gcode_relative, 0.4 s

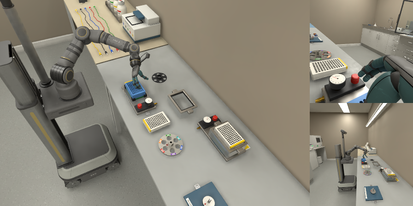R 459 -241 956, 25 -60 -76, -81 -56 18, 81, tips 13 -24 95, 18 73 105, 3 73 105. Base. Camera 109 -1088 1820, 30 59 -75, 90 -44 1

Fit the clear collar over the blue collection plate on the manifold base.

G91 G1 X27.2 Y-38.0 Z0.1 A-1.9 B7.3 C27.3 S75.6
M100 (thumb) 0.0 0.6 0.4
M100 (index) 0.0 -1.4 0.0
M100 (middle) 0.0 -1.4 0.0
